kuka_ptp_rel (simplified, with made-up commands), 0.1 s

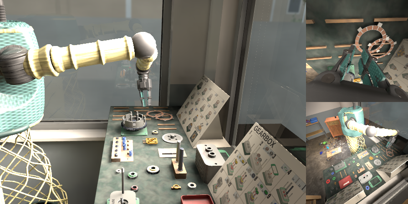R joints 103 26 62 95 -85 -88 21, 755 -121 81, -8 -35 -93, 70 -68 20, 21. Torso joints 693. Base. Camera -70 -1436 640, 52 79 -33, 84 -54 3

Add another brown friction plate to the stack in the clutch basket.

PTP_REL {A1 -0.32, A2 -0.45, A3 -0.38, A4 -0.40, A5 -0.17, A6 0.36, A7 0.50}
